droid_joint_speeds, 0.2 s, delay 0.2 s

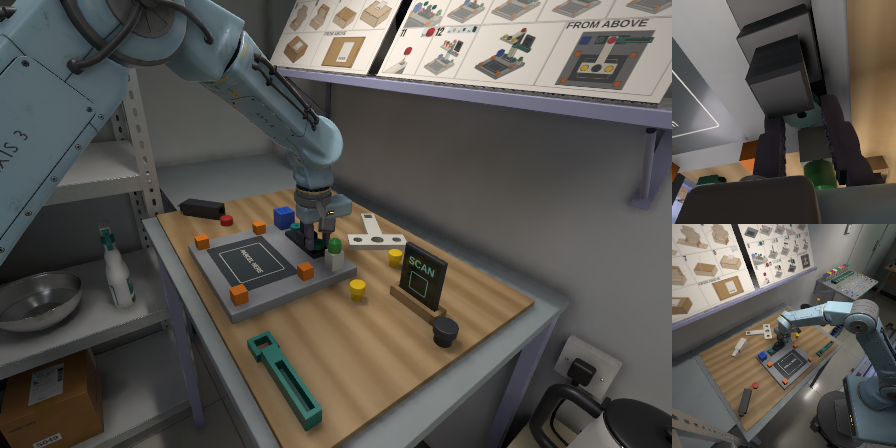R joints 15 40 -7 88 -10 61 -85, 595 -191 62, 0 0 -100, 70 -71 0, 26. Torso joints 465. Camera 43 -358 392, 87 19 -44, 24 -97 5

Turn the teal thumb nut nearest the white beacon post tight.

[-0.09, 0.04, -0.12, -0.03, 0.06, 0.06, 0.43, 0.44, 0.001]
